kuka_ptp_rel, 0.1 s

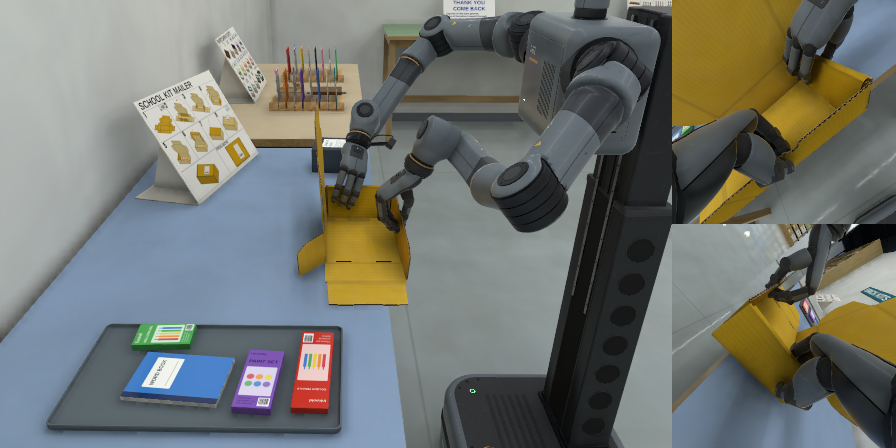R joints 65 67 -99 98 -33 17 72, 534 -104 893, 34 10 -94, 0 99 10, 19, tips 17 42 121, 26 78 125, 6 76 124, -15 75 121. L joints 42 51 -76 132 24 -84 88, 418 47 902, -17 -1 -98, -98 4 17, 0, tips 17 -38 123, 24 -53 124, 6 -52 124, -13 -50 121. Torso joints 714. Base. Camera 547 1212 1470, 1 -90 -44, -100 -1 0

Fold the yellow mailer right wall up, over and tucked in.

R: GRIP(3.0)
R: SET_thumb({thumb_x -0.2, thumb_y 1.4, thumb_z -0.6})
